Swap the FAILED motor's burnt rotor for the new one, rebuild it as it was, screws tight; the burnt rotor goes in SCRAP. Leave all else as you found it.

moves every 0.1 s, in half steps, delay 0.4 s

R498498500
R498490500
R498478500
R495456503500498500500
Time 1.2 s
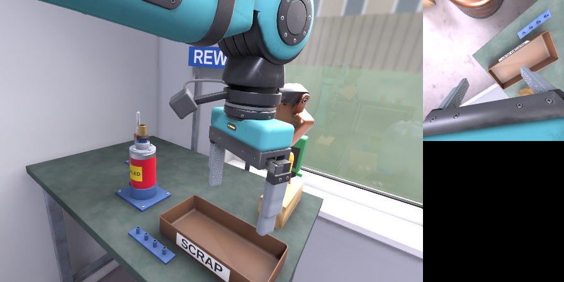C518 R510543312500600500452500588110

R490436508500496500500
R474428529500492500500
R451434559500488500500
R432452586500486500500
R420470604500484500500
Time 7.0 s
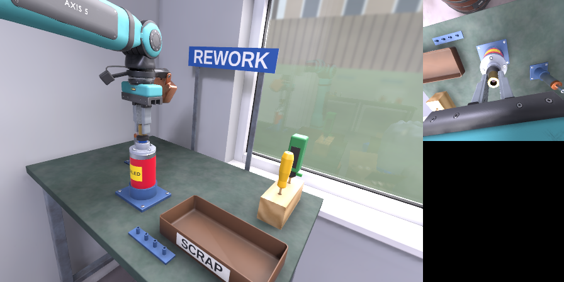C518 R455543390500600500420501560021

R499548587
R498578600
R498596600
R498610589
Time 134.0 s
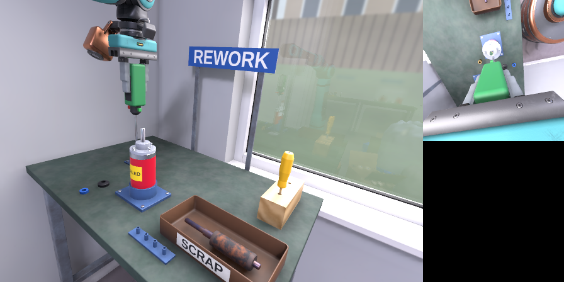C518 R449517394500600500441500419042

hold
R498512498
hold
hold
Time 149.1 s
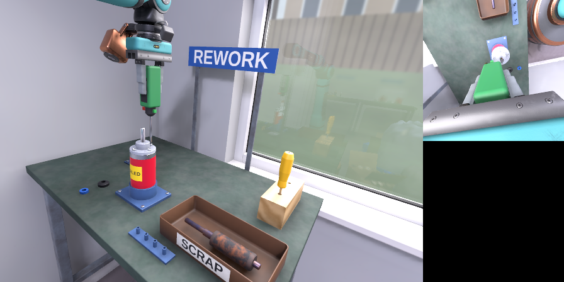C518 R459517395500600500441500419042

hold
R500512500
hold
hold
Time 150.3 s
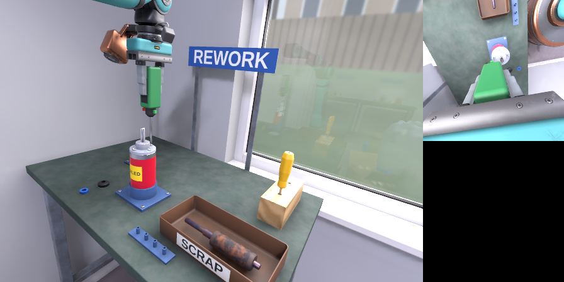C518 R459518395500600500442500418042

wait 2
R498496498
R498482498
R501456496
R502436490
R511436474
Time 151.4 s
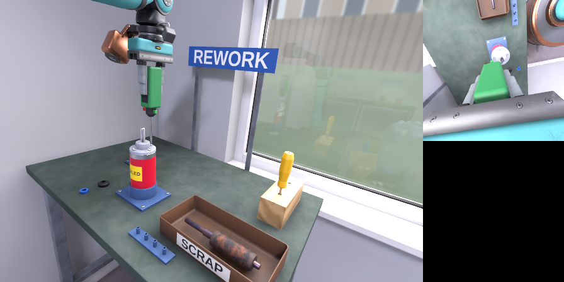C518 R459517396499600498442498419042

R545604430
R532616445
R518622463
R504614482
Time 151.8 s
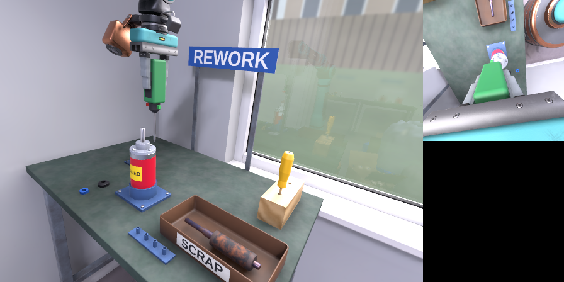C518 R464515388500600500441500419042

R495598495
R487564503
R482534509
R480512510
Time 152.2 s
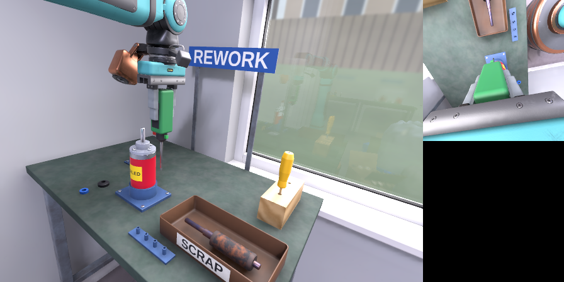C518 R470532379500600500441500419042

R479500512
hold
R489496504
hold
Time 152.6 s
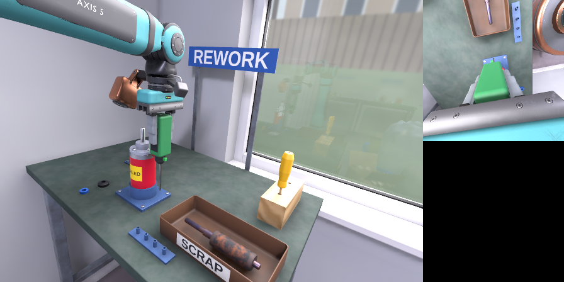C518 R469546379500600500441500419042

hold
hold
hold
R512494492
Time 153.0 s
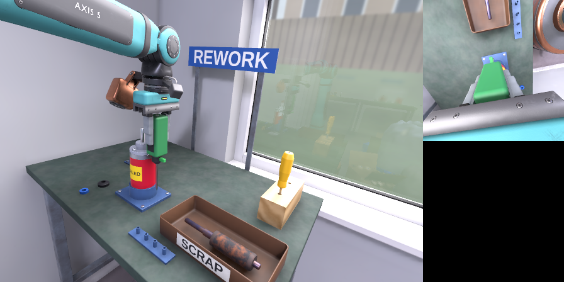C518 R467547381500600500441500419042

R527492487
R560486488
R589478492
R616470501
R629468508
R634464513
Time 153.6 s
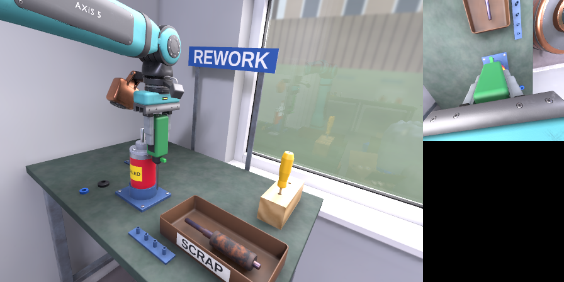C518 R468546381500600500441500419042

R636464515
R637462518
R637462518
R637462518
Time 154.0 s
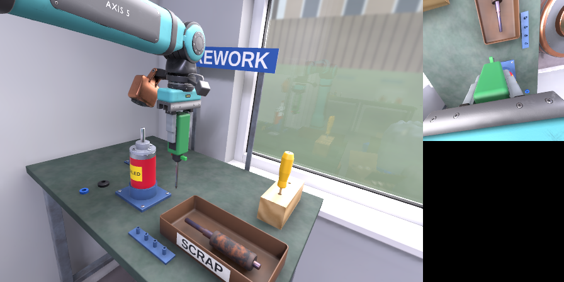C518 R483543381499600500441500419042

R638462516
R636464515
R638464516
R636464515
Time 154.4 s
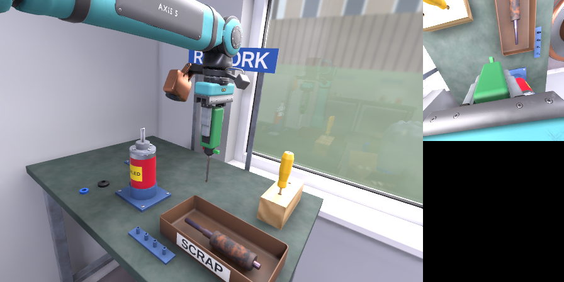C518 R505538384499600500441500419042

R635464517
R636464515
R635464517
R634466515
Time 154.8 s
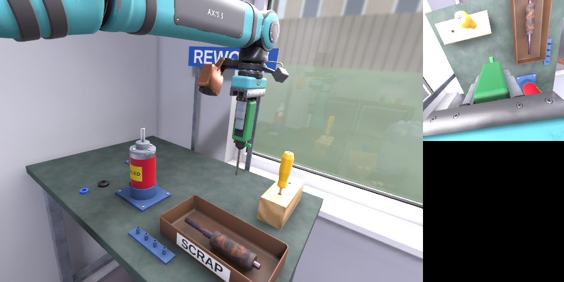C518 R526533387499600500441500419042

R624472515
R598486510500502498500
R566500505
R535514501
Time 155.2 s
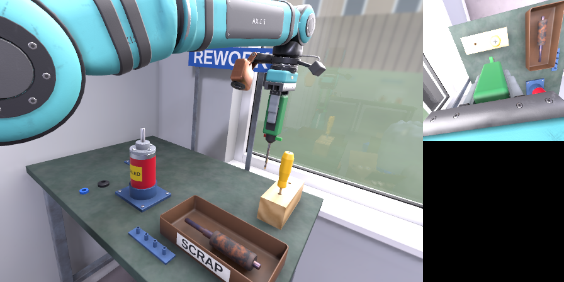C518 R548527390499600500441500419042

R515522499
R504522499
hold
hold
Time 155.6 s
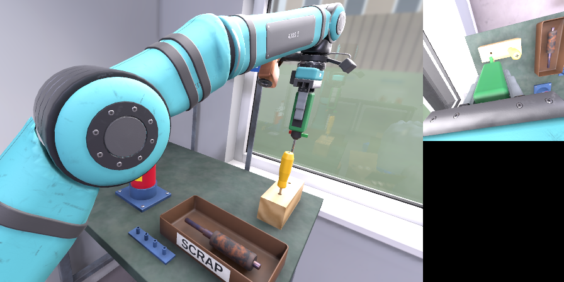C518 R565525393500600500440500420042

R499498496
hold
hold
R498512498
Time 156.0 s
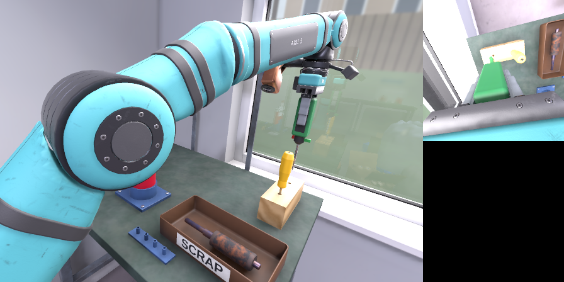C518 R567529393500600500440500420042

R498528498500502500500
R498548498
R500556498
R499554496
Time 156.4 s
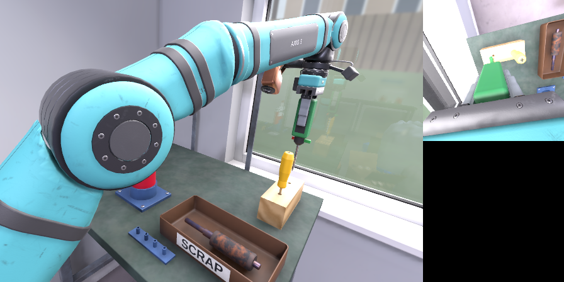C518 R567529393500600500440500420042

R499550496
R499550496
R498556498
R500562498
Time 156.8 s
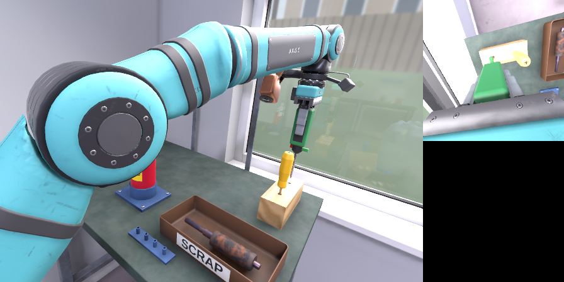C518 R567537393500600500440500420042

R502580498
R504592501
R504586501
hold
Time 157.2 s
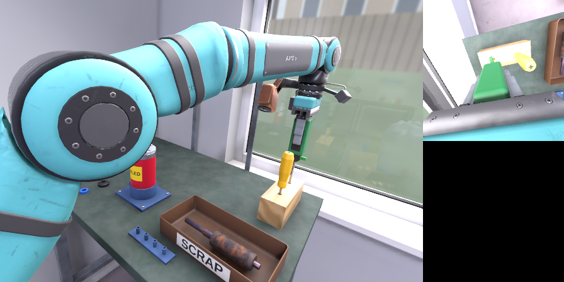C518 R566542393501600501440502420042

R495496495
hold
hold
hold
